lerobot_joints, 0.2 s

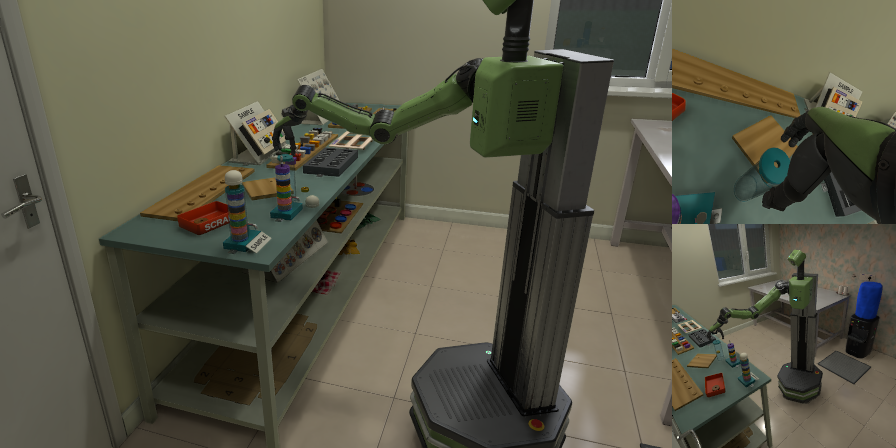R joints 48 33 64 -86 37, 627 -516 199, 0 0 -100, 54 -84 -1, 76, tips 16 1 124, 23 92 126, 7 92 126, -10 40 66. Torso joints 727. Base. Camera 722 1327 741, -13 -90 -42, -99 16 -2
{"j1.pos": 48.0, "j2.pos": 32.9, "j3.pos": 63.5, "j4.pos": -85.8, "j5.pos": 37.2, "grip.pos": 79, "thumb_x.pos": 15.5, "thumb_y.pos": 1.2, "thumb_z.pos": 124.4, "index_x.pos": 23.4, "index_y.pos": 91.7, "index_z.pos": 125.5, "middle_x.pos": 6.5, "middle_y.pos": 91.8, "middle_z.pos": 125.5, "ring_x.pos": -9.8, "ring_y.pos": 40.1, "ring_z.pos": 65.7, "t1.pos": 726.9, "forward.pos": 0.0, "left.pos": 0.0, "turn_left.pos": 0.0}

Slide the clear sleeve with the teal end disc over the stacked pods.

{"j1.pos": 47.1, "j2.pos": 33.4, "j3.pos": 61.4, "j4.pos": -82.9, "j5.pos": 38.1, "grip.pos": 79, "thumb_x.pos": 15.6, "thumb_y.pos": 1.3, "thumb_z.pos": 124.5, "index_x.pos": 23.4, "index_y.pos": 91.7, "index_z.pos": 125.6, "middle_x.pos": 6.5, "middle_y.pos": 92.0, "middle_z.pos": 125.6, "ring_x.pos": -9.9, "ring_y.pos": 39.9, "ring_z.pos": 65.0, "t1.pos": 726.9, "forward.pos": 0.0, "left.pos": 0.0, "turn_left.pos": 0.0}
